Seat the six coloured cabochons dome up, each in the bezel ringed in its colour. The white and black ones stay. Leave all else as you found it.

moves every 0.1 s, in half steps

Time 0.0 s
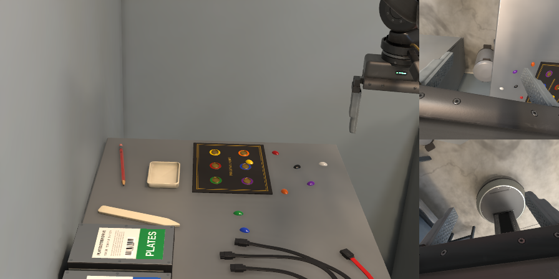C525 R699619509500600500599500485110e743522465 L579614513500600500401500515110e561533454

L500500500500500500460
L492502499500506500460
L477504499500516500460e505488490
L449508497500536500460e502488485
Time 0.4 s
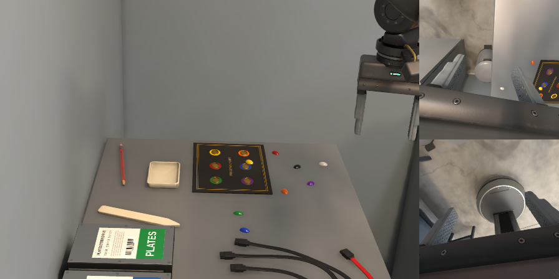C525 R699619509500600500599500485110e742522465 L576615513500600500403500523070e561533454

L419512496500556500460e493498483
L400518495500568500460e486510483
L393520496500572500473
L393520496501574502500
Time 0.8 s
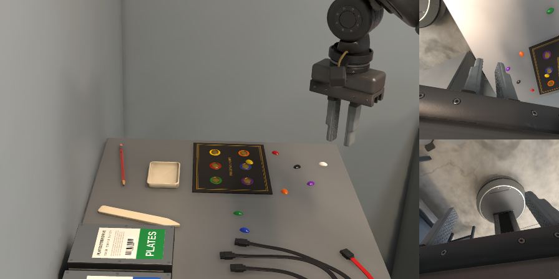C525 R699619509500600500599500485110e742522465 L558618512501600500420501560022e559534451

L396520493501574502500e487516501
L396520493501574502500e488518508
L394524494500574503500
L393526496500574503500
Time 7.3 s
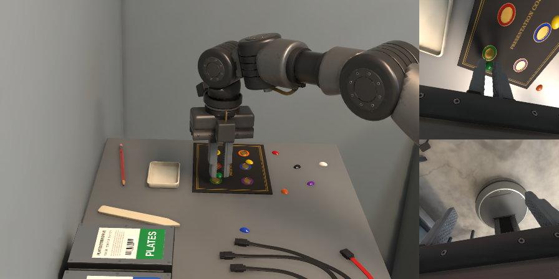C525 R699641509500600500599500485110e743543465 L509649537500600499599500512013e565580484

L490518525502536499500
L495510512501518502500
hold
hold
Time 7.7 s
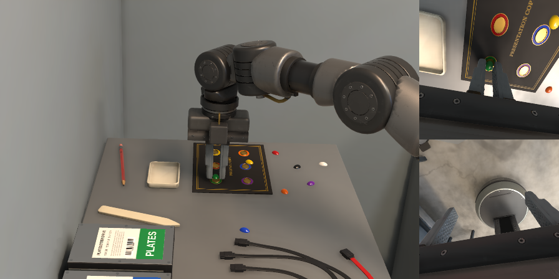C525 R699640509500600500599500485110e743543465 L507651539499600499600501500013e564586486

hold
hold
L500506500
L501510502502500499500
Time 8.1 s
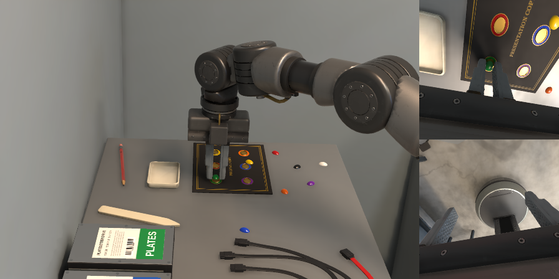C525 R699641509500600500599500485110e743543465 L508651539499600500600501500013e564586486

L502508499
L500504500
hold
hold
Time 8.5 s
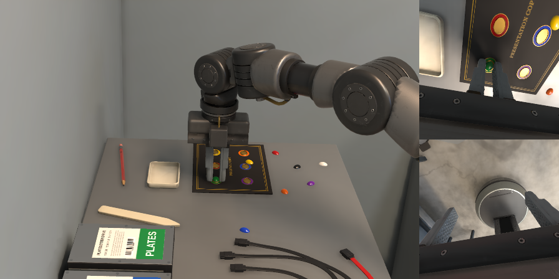C525 R699641509500600500599500485110e743543465 L508652539500600500600500500013e563586486

L500500500500500500508
hold
hold
hold
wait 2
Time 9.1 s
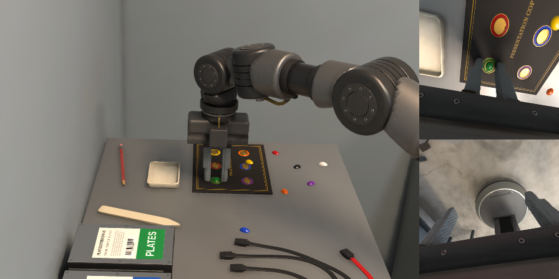C525 R699641509500600500599500485110e743543465 L507652539500600500600500500021e563586486

L502494499
L504488499500498500500
L517482495494496500500
L538480488489492499500
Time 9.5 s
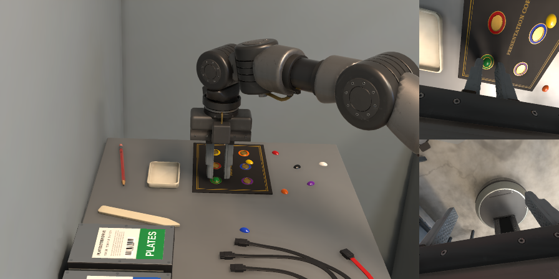C525 R699640509500600500599500485110e743543465 L510650538500600498600500502021e564584486

L571478478480482499500
L600480468472476498500
L614490464465472496500
L614502464465472493500
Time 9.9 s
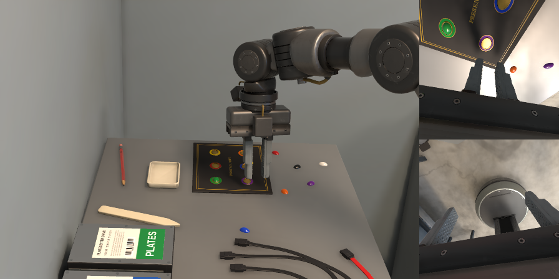C525 R699640509500600500599500485110e743543465 L529647532504598479598500519021e576571489

L590514472473478494500
L562518480482484495500
L530512489490492498500
L512504495
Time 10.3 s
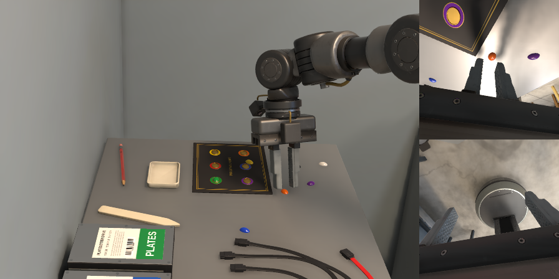C525 R699641509500600500599500485110e743543465 L540650529509595469596500528021e582569492

hold
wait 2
L500502500
L501506502499498498500
L501510502
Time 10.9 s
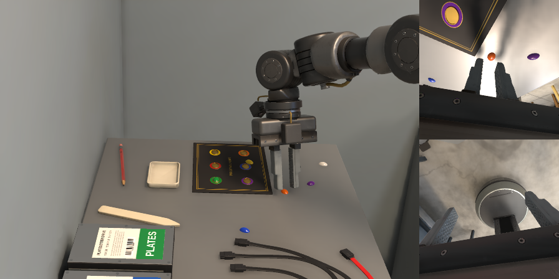C525 R699641509500600500599500485110e743543465 L540650529509595469596500528021e582569492

L503512500
L502512499
L502510499
L500506500
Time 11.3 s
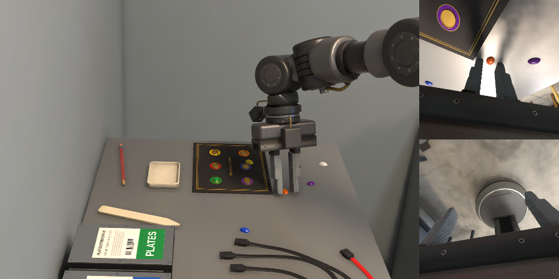C525 R699640509500600500599500485110e743543465 L540653529509594469596500528021e581570493

L500500500
hold
hold
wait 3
L500500500500500500491
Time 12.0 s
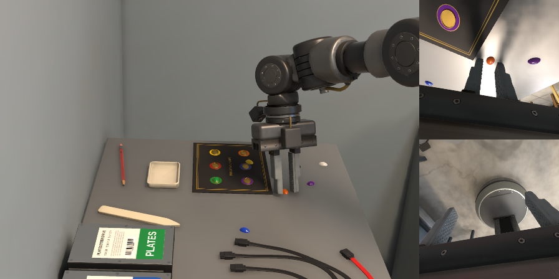C525 R699641509500600500599500485110e743543465 L540653529509594469596500528021e581570493

hold
hold
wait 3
L501496502
L501492502501498502500
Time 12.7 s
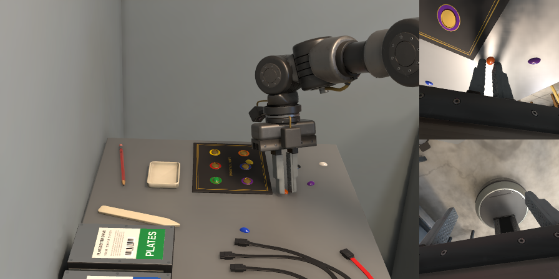C525 R699641509500600500599500485110e743543465 L540652529509594468596500528013e582570493

L498488504501490502500
L498486510500478500500
L494486521500456500500
L491486532500436500500
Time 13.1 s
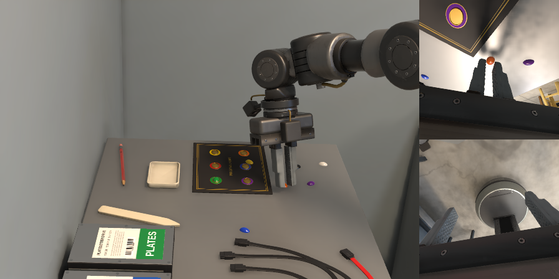C525 R699640509500600500599500485110e743543465 L540650531514595471590500543013e580572493

L488486537502426499500
L489488539502426499500
L489490539500424500500e470548499
L489492539500424500500e469540495
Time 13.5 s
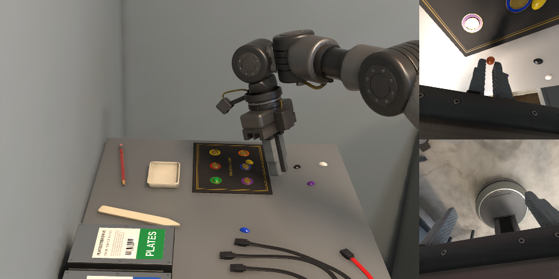C525 R699641509500600500599500485110e743543465 L538647538525595480562500579013e574583494

L488494537500426500500e470530489
L486494539502426499500e474526488
L485494540502424499500e477520489
L485496540500424500500e482512489
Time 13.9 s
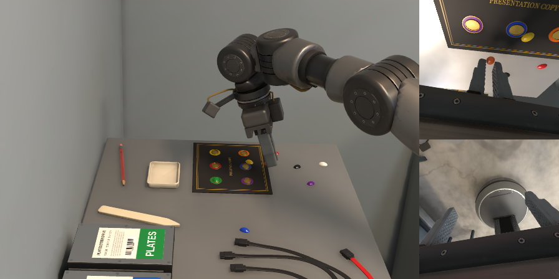C525 R699640509500600500599500485110e743543465 L535646547532595498506500600013e568588492

L485498540500424500500e485504489
L483498541500424500500e489500488
L483498541500426500500e494496490
L482500540500426500500e496494493
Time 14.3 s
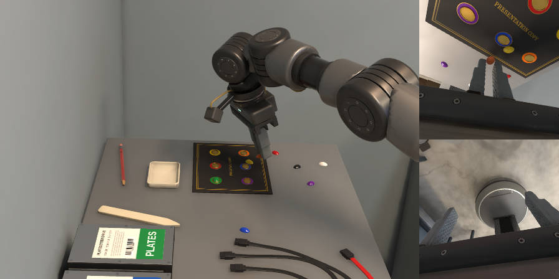C525 R699641509500600500599500485110e743543465 L531646555529595514455500589013e566589490

L482502540503424500500
L479504540503424500500
L480504538500424500500e508500506
L480508538500424500500e509500508
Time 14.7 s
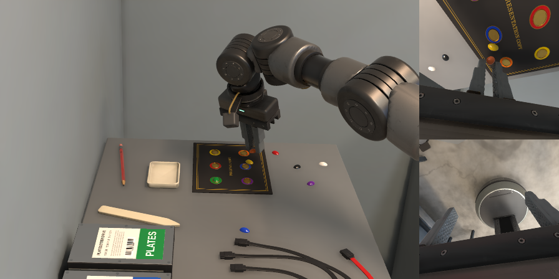C525 R699641509500600500599500485110e743543465 L527647563518594528416500554013e567589490

L480508538500424500500e511498509
L479510534500428500500e515506514
L483510526500444500500e512510514
L489512518500462500500e509510511
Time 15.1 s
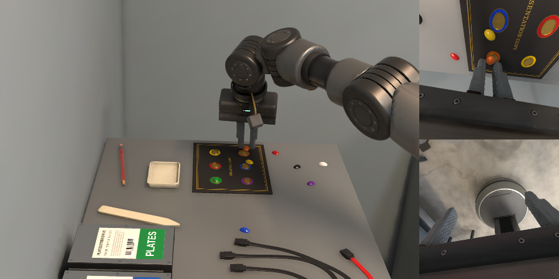C525 R699641509500600500599500485110e743543465 L523649570503595532400500509013e569590493

L494506511501480502500
hold
hold
L502500499
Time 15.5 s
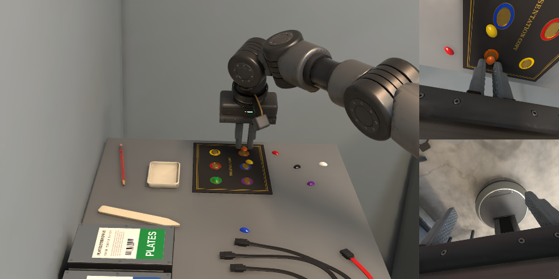C525 R699641509500600500599500485110e743543465 L523650571500594533400500500013e570590493

hold
hold
L499504498
L500508497
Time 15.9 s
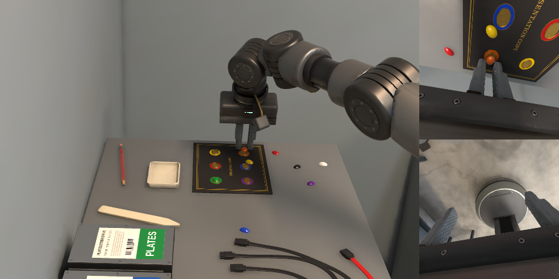C525 R699641509500600500599500485110e743543465 L523650571500594533400500500013e569590493

L500508497
L500504500
L500502500499500498500
hold
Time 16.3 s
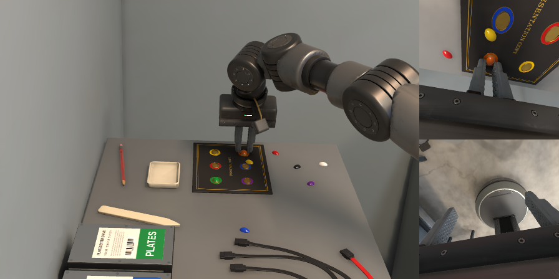C525 R699641509500600500599500485110e743543465 L522651571500594533400500500013e569591493

hold
hold
L500500500500500500509
hold
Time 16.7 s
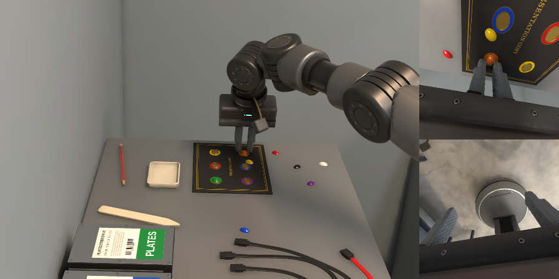C525 R699641509500600500599500485110e743543465 L522651571501595533400501500012e569591493

hold
hold
hold
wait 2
L502494499
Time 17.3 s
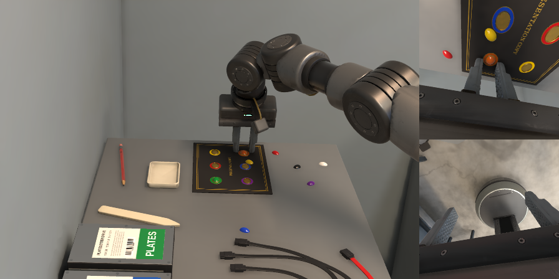C525 R699641509500600500599500485110e743543465 L522652571501595533400501500021e569592493

L503486500
L508480501501492502500
L517480504504480502500
L534480505508460501500
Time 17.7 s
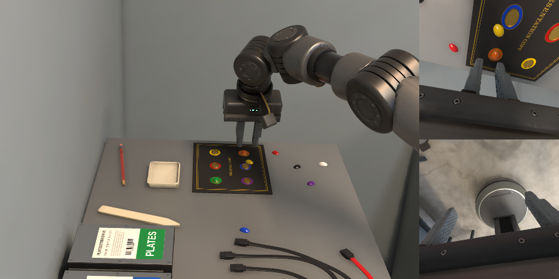C525 R699641509500600500599500485110e743543465 L525648572497594534400500490021e570587492

L548482506513444502500
L556492507512436505500
L556504507512438505500
L543514507510452505500
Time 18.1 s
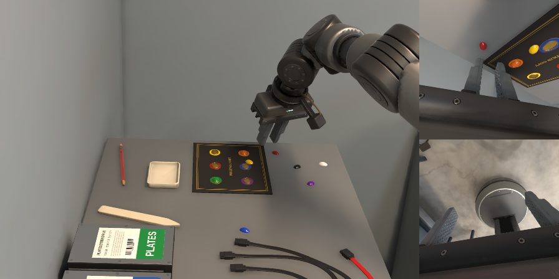C525 R699640509500600500599500485110e743543465 L534647573481591538411500454021e569576487

L528518505507468505500
L514512501503484503500
L506504500500494500500
hold
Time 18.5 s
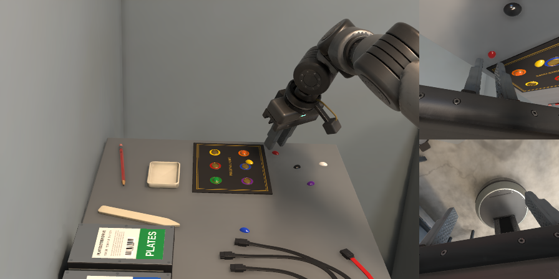C525 R699641509500600500599500485110e743543465 L538649574473589537419500441021e571575487

hold
hold
L500504497
L502508499500504500500
L502510499
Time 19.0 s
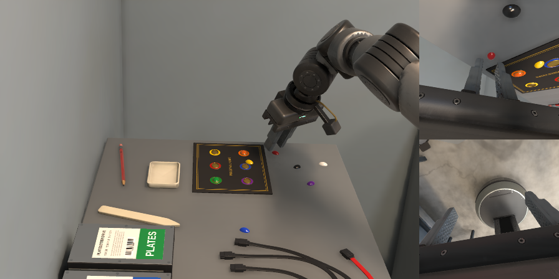C525 R699641509500600500599500485110e743543465 L538650573474589537419500442021e570576487

L502512499500504500500
L502512499
L501510502
L501506502
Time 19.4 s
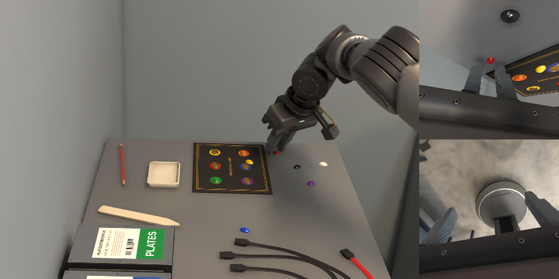C525 R699641509500600500599500485110e743543465 L538652573474589537418500443021e569577487

L500500500
hold
hold
hold
hold
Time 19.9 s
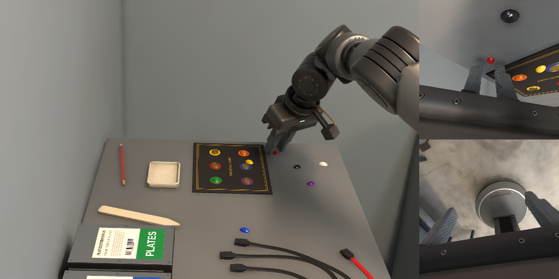C525 R699641509500600500599500485110e743543465 L538652573474589537418500443021e569577487

hold
L501500502500500500491
hold
hold
hold
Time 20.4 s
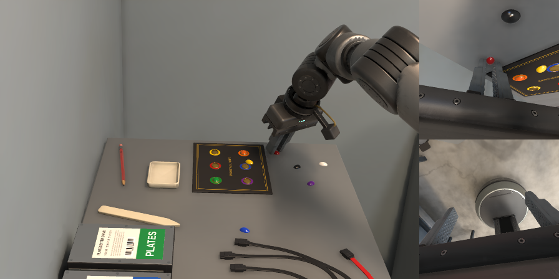C525 R699641509500600500599500485110e743543465 L538652573474589537418500443013e570577487

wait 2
L500496500
L497490497500502500500
L484480490501508502500
L466474479500518500500
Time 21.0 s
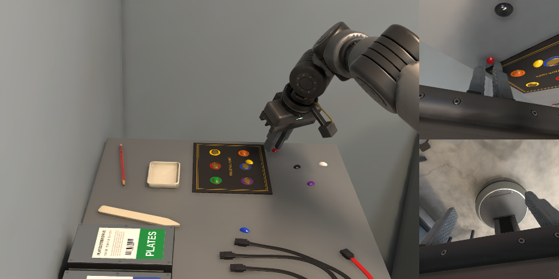C525 R699641509500600500599500485110e743543465 L536650572475589538415500447013e569576486

L433472463502536499500
L406476447502550499500
L391490439500558500500
L393504439500558500500
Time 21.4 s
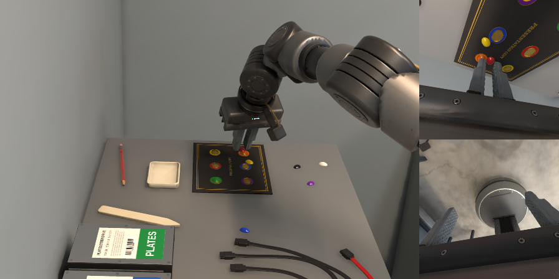C525 R699640509500600500599500485110e743543465 L520646563488589544404501474013e558577475

L418516455501546502500
L447522470501530502500
L474516486498516501500
hold
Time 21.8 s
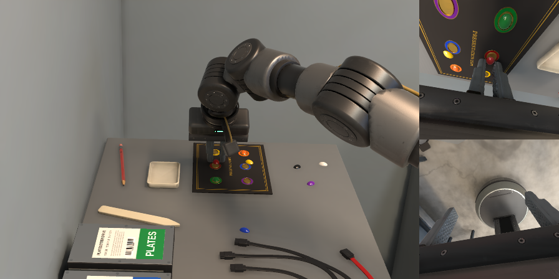C525 R699641509500600500599500485110e743543465 L508650556499589546400500498013e554584473

hold
hold
hold
L499502498
L499506496
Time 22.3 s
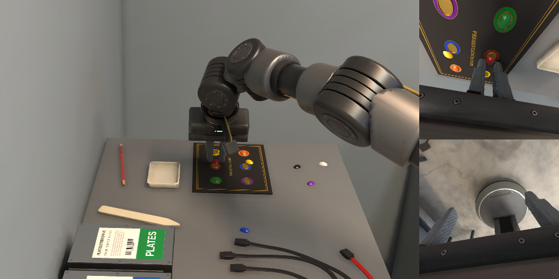C525 R699641509500600500599500485110e743543465 L508650556499589545400500498013e554584474

L499508496
hold
hold
hold
L501500502
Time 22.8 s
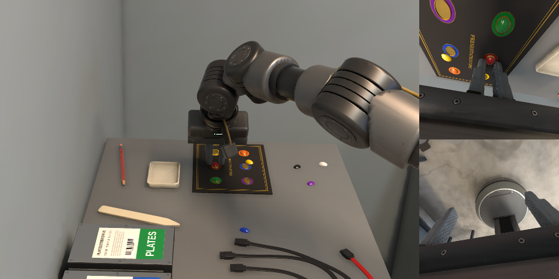C525 R699641509500600500599500485110e743543465 L507651556499589545400500498013e554584473

hold
L501500502
hold
hold
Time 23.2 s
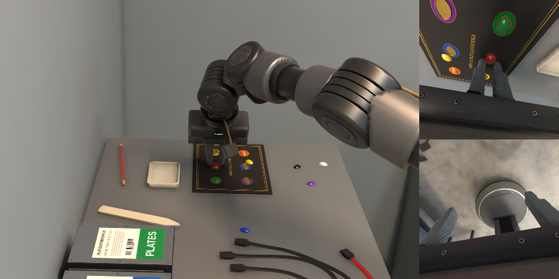C525 R699641509500600500599500485110e743543465 L507651556499589545400500498012e554585473

L500500500500500500509
hold
hold
hold
L502498499
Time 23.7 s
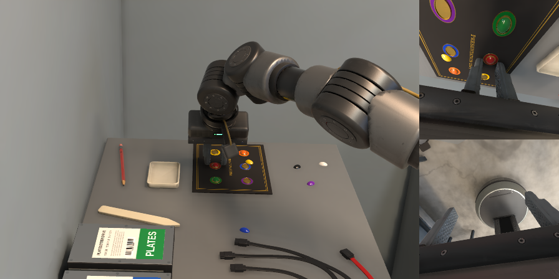C525 R699641509500600500599500485110e743543465 L507651556499589545400500498021e554585474

hold
hold
L500500500
hold
hold
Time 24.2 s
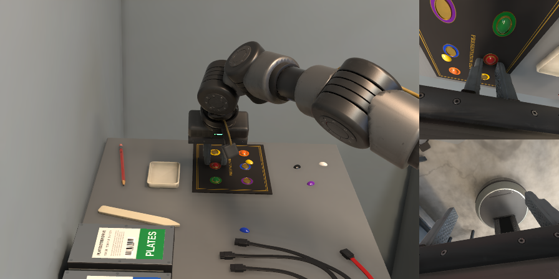C525 R699641509500600500599500485110e743543465 L507651556499589545400500498021e554585473

L500492500
L504488499
L514484495497506500500
L532484488493516501500
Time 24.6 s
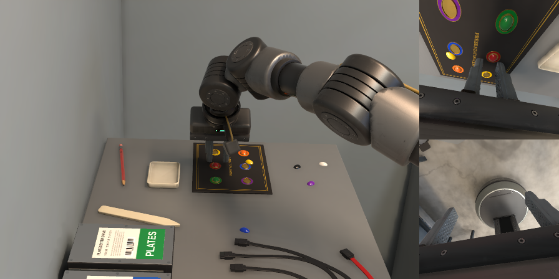C525 R699641509500600500599500485110e743543465 L509649555500590544400500501021e554583473

L559484480483530502500
L584486472476542503500
L597490465473548505500
L599494464473550508500
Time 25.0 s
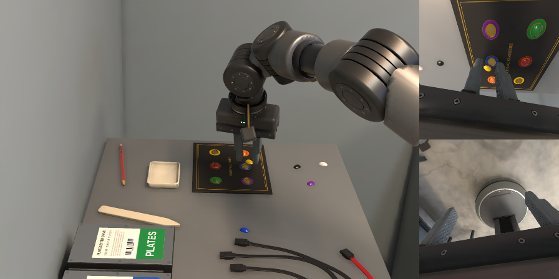C525 R699641509500600500599500485110e743543465 L526647550508596528404499530021e559574474

L597500463472552511500
L596504464474552512500
L596510464475550514500
L592514465476548515500
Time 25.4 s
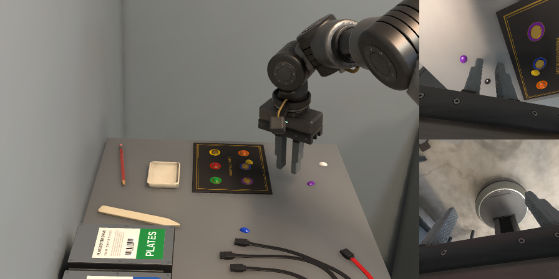C525 R699641509500600500599500485110e743543465 L545648542505600508421499561021e568563476

L573514474482538513500
L546514483487526509500
L523510490493514504500
hold
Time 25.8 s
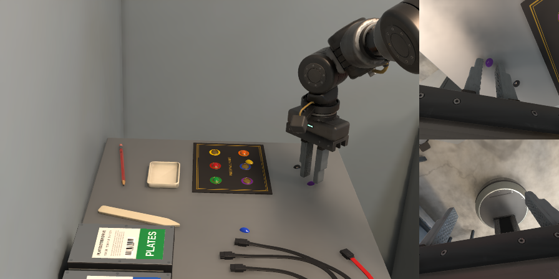C525 R699641509500600500599500485110e743543465 L553651539500600500432500573021e575558479

hold
hold
hold
L500502500
L498508501
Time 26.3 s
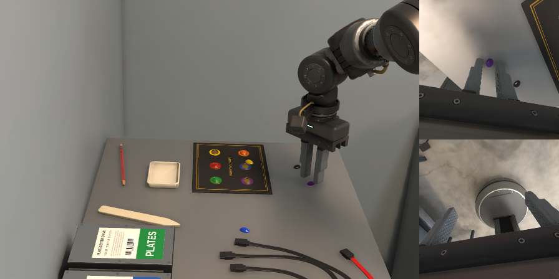C525 R699641509500600500599500485110e743543465 L553651539500600500432500573021e575558479

L498512501500502500500
L501512502
L501512502
L500510500
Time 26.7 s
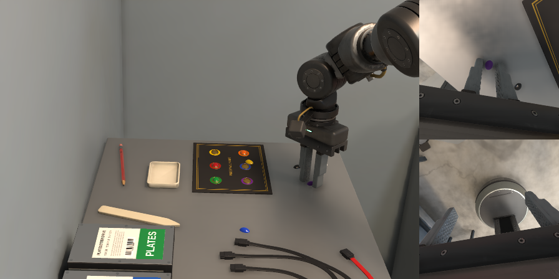C525 R699641509500600500599500485110e743543465 L553653540500600500433500574021e575560480

L500506500
L500500500
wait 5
L500500500500500500491
hold
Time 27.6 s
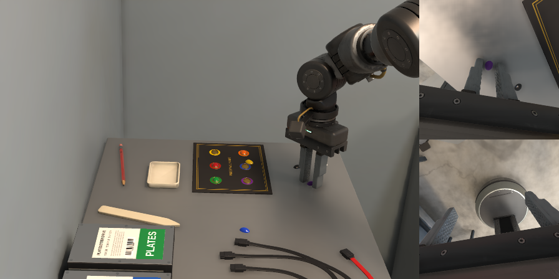C525 R699641509500600500599500485110e743543465 L553653540500600500433500574016e575560480

hold
L502500499
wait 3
L500496500
L497492500500498500500
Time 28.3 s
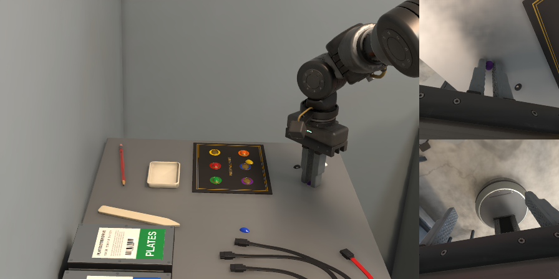C525 R699641509500600500599500485110e743543465 L553653540500600500433500574013e575560479

L489484499500492500500
L475478498500480500500
L452474500500462500500
L431474497500446500500
